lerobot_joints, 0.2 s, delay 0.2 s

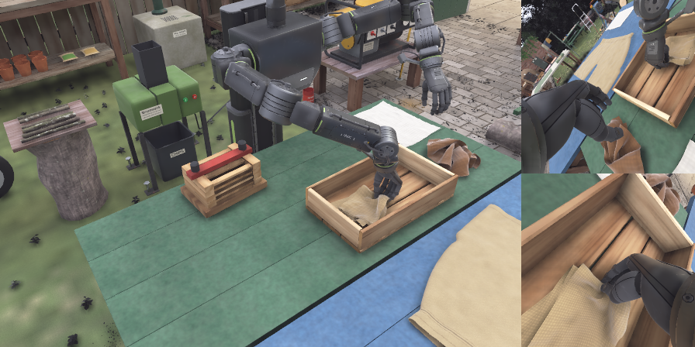R joints 93 11 -118 66 114 -57 -41, 561 -39 31, -2 -42 -91, 5 91 -42, 0, tips 15 40 101, 19 51 106, 5 46 104, -11 43 102, -23 44 92. L joints 121 64 -117 116 84 -52 31, 513 223 212, 0 0 -100, -91 42 0, 44, tips 12 -11 105, 17 -67 105, 3 -67 106, -11 -68 102, -23 -70 92. Torso joints 679. Base. Camera 1157 -840 858, -67 44 -60, 59 80 -6
{"right_j1.pos": 93.4, "right_j2.pos": 11.2, "right_j3.pos": -118.4, "right_j4.pos": 65.7, "right_j5.pos": 114.1, "right_j6.pos": -56.8, "right_j7.pos": -40.6, "right_grip.pos": 0, "right_thumb_x.pos": 14.9, "right_thumb_y.pos": 40.3, "right_thumb_z.pos": 101.0, "right_index_x.pos": 18.6, "right_index_y.pos": 50.8, "right_index_z.pos": 105.7, "right_middle_x.pos": 4.8, "right_middle_y.pos": 46.4, "right_middle_z.pos": 104.0, "right_ring_x.pos": -10.5, "right_ring_y.pos": 42.6, "right_ring_z.pos": 102.0, "right_little_x.pos": -23.3, "right_little_y.pos": 44.3, "right_little_z.pos": 91.6, "left_j1.pos": 120.6, "left_j2.pos": 63.5, "left_j3.pos": -116.9, "left_j4.pos": 116.1, "left_j5.pos": 83.8, "left_j6.pos": -52.1, "left_j7.pos": 31.3, "left_grip.pos": 54, "left_thumb_x.pos": 12.3, "left_thumb_y.pos": -11.1, "left_thumb_z.pos": 104.7, "left_index_x.pos": 17.5, "left_index_y.pos": -67.2, "left_index_z.pos": 105.3, "left_middle_x.pos": 3.1, "left_middle_y.pos": -67.4, "left_middle_z.pos": 105.6, "left_ring_x.pos": -10.5, "left_ring_y.pos": -68.1, "left_ring_z.pos": 102.4, "left_little_x.pos": -23.1, "left_little_y.pos": -69.6, "left_little_z.pos": 91.7, "t1.pos": 679.0, "forward.pos": 0.0, "left.pos": 0.0, "turn_left.pos": 0.0}

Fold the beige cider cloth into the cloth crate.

{"right_j1.pos": 93.3, "right_j2.pos": 10.8, "right_j3.pos": -118.3, "right_j4.pos": 65.4, "right_j5.pos": 114.0, "right_j6.pos": -56.8, "right_j7.pos": -40.5, "right_grip.pos": 0, "right_thumb_x.pos": 20.9, "right_thumb_y.pos": 77.2, "right_thumb_z.pos": 70.1, "right_index_x.pos": 15.5, "right_index_y.pos": 20.7, "right_index_z.pos": 88.8, "right_middle_x.pos": 4.1, "right_middle_y.pos": 32.4, "right_middle_z.pos": 96.6, "right_ring_x.pos": -10.5, "right_ring_y.pos": 42.6, "right_ring_z.pos": 102.0, "right_little_x.pos": -23.2, "right_little_y.pos": 44.8, "right_little_z.pos": 91.7, "left_j1.pos": 120.6, "left_j2.pos": 63.5, "left_j3.pos": -116.9, "left_j4.pos": 116.1, "left_j5.pos": 83.9, "left_j6.pos": -52.1, "left_j7.pos": 31.3, "left_grip.pos": 54, "left_thumb_x.pos": 12.5, "left_thumb_y.pos": -11.5, "left_thumb_z.pos": 104.7, "left_index_x.pos": 17.4, "left_index_y.pos": -67.4, "left_index_z.pos": 105.3, "left_middle_x.pos": 3.2, "left_middle_y.pos": -66.9, "left_middle_z.pos": 105.6, "left_ring_x.pos": -10.5, "left_ring_y.pos": -68.3, "left_ring_z.pos": 102.4, "left_little_x.pos": -23.0, "left_little_y.pos": -69.1, "left_little_z.pos": 91.6, "t1.pos": 679.0, "forward.pos": 0.0, "left.pos": 0.0, "turn_left.pos": 0.0}
